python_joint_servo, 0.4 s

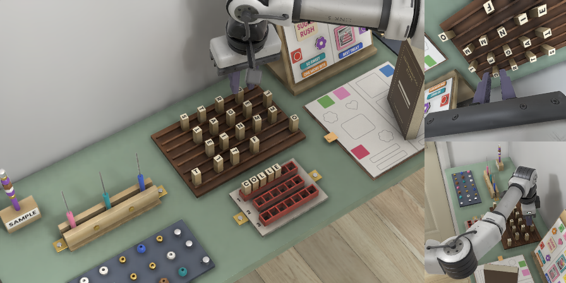R joints 42 100 -91 79 -86 88 -120, 859 -29 827, 11 -4 -99, 39 92 0, 19. Torso joints 497. Camera 247 573 1769, 46 -40 -79, -67 -74 -2
arm.servo_j([0.728, 1.739, -1.587, 1.380, -1.502, 1.528, -2.088])
arm.gripper.move(0.019)
torso.move(0.497)

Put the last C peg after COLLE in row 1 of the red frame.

arm.servo_j([0.712, 1.724, -1.593, 1.323, -1.525, 1.500, -2.280])
